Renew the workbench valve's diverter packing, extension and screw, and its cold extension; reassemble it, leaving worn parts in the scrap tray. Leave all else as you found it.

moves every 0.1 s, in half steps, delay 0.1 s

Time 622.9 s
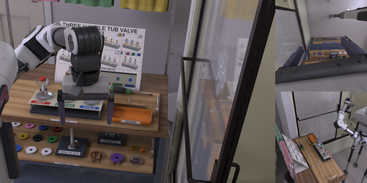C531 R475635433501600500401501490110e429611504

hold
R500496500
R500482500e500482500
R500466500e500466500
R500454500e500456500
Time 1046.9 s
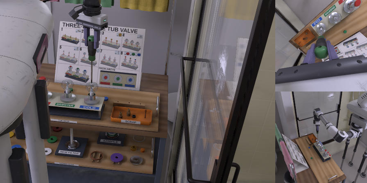C531 R465633553500600500408500539031e378599546

R501500502500382500500e496484491
R501500502500382500500e501502502
R501502502500384500500e499498498
R501502502502384499500e498502501
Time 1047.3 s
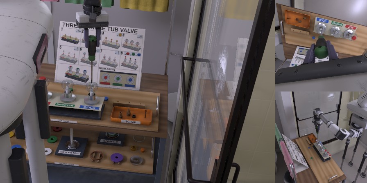C531 R465633553500600500411500455031e377594543

R500500500502384499500e500508504
R500500500500384500500e501502502
R498500501500382500500e501504502
R499500503500382500500e499496498
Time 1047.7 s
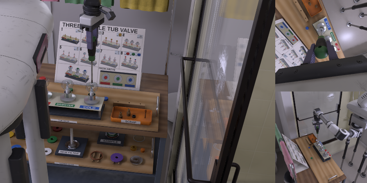C531 R465634553500600500476500403031e377594544

R498500501500384500500e500502500
R498500501501384502500e499498498
R498502501501382502500e500500500
R498500501503382501500e498502501
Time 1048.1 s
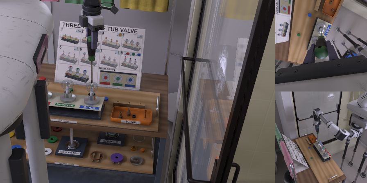C531 R465634554500600500559500419031e377595543

R499500498502384499500e496498497
R499500498500384500500e498502501
R497500499500382500500e499496498
R500502500500382500500e500500500
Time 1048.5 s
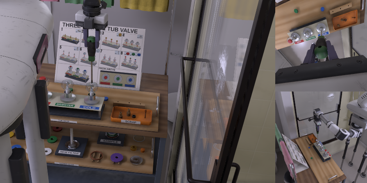C531 R465634553500600500600500493031e377595543

R500502500501382502500e500500500
R499500498501390502500e500500500
R499500498500432500500
R500502500500476500500
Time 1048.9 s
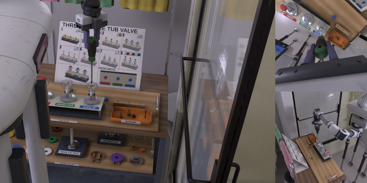C531 R465634553500600500565500576031e376594543

R500506500500498500500
R500508500500506500500
R500508500500516500500
R501508502500532500500
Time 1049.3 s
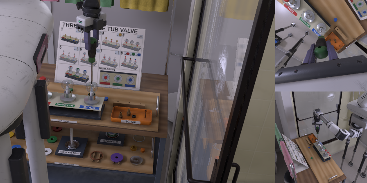C531 R465635553500600500564500577031e376595543

R501508502500566500500
R499508503500598500500
R499508503500612500500
R501508502500616500500
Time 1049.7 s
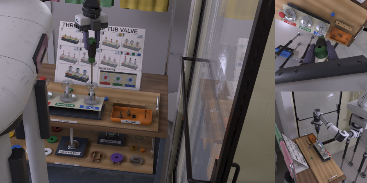C531 R465635553500600500591500541031e377599546

R501508502500616500500e504516507
R502508504500616500500e501506502
R501508502500616500500e499498498
R501508502500616500500e501504502
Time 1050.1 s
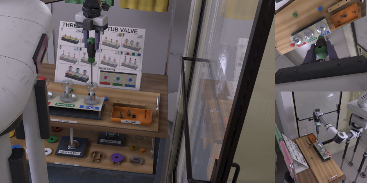C531 R465635553500600500591500459031e378603548

R501508502500616500500e498500501
R503508501500618500500e502506504
R502508499500616500500e500500500
R502508499500616500500e501504502
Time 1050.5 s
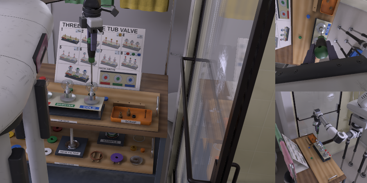C531 R465635553500600500518500402031e379603548

R500508500500616500500e497500499
R500508500500616500500e501506502
R500508500498616501500e497502499
R500508500498618501500e501506502
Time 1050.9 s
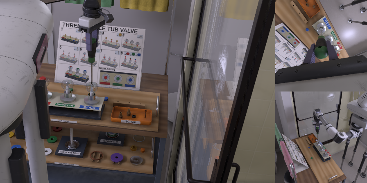C531 R465635553500600500447501415031e379604548

R500508500500618500500e497500499
R500508500500616500500e499506503
R498508501500616500500e498500501
R498508501500616500500e499506503
